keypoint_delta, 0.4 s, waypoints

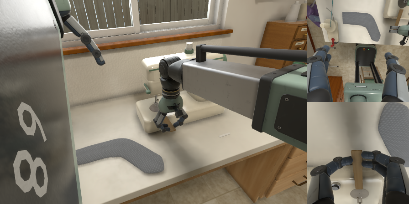R 44 417 472, 0 100 0, -95 0 -32, 18, tips 0 -20 130, 12 15 131, -12 15 131. L -197 101 332, 0 100 0, 95 0 32, 126, tips 0 75 145, 12 -74 147, -12 -74 147. Camera 494, -3 53 85, 100 6 0

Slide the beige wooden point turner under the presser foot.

R494501517486500495514500504t500506497i500496498m500496498 L500500500
